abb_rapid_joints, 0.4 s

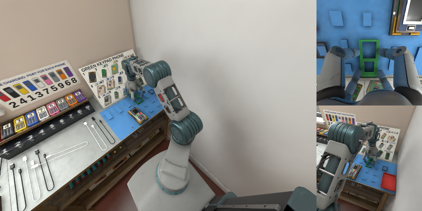R joints 54 -58 43 70 0 67 -50, 638 -102 35, 0 0 -100, 58 81 0, 74, tips 0 -47 158, 46 0 157, 0 46 157, -46 0 157. Torso joints 480. Base. Camera 4 119 666, 54 -37 -76, -57 -82 0
MoveAbsJ [54.4,-58.3,43.2,70.1,-0.3,66.8,-50.1], vmax, fine, tool0;
g_MoveTo 74.0;
Set_thumb [0.0,-46.7,157.5];
Set_index [46.3,0.0,157.5];
Set_middle [0.0,46.3,157.4];
Set_ring [-46.1,0.0,157.2];
Set_torso [479.5];
Set_base [0.0,0.0,0.0];

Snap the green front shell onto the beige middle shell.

MoveAbsJ [54.5,-58.3,43.8,70.4,-0.3,65.8,-50.1], vmax, fine, tool0;
g_MoveTo 74.1;
Set_thumb [0.0,-46.8,157.5];
Set_index [46.4,0.0,157.4];
Set_middle [0.0,46.5,157.3];
Set_ring [-46.3,0.0,157.1];
